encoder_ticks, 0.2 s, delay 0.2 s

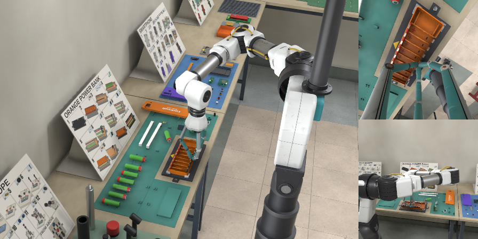R joints 80 55 -100 120 -106 77 67, 366 -174 37, 0 0 -100, -100 -1 0, 0, tips 0 -7 199, 4 4 199, -4 4 198. Torso joints 404. Base. Camera 65 1356 1227, 20 -81 -55, -96 -27 6
2959,2679,905,3418,846,2921,2809,0,0,-7,199,4,4,199,-4,4,198,404,0,0,2048

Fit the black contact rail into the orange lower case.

2953,2680,902,3419,838,2916,2811,0,0,-5,198,1,1,198,-2,2,197,404,0,0,2048
